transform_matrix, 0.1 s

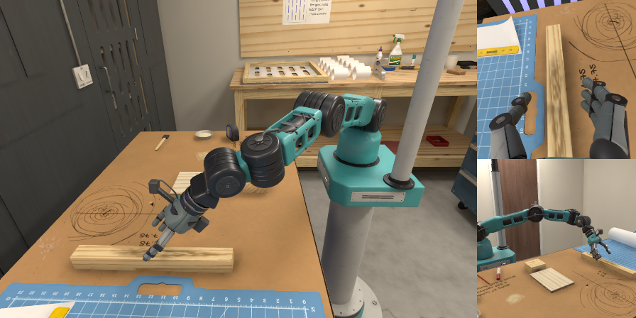R 608 510 74, 69 5 -72, -1 -100 -8, 74, tips 0 -46 122, 19 43 123, 0 43 123, -19 43 123. Camera 390 940 506, 7 -88 -48, -100 -6 -3
matrix: 0.726 -0.008 0.688 0.608 -0.060 -0.997 0.052 0.510 0.685 -0.079 -0.724 0.074; gripper: 0.074; thumb: 0.000 -0.046 0.122; index: 0.019 0.043 0.123; middle: 0.000 0.043 0.123; ring: -0.019 0.043 0.123

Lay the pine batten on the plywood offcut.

matrix: 0.723 -0.006 0.690 0.609 -0.060 -0.997 0.055 0.514 0.688 -0.081 -0.721 0.072; thumb: 0.000 -0.045 0.122; index: 0.019 0.044 0.123; middle: 0.000 0.044 0.123; ring: -0.019 0.044 0.123
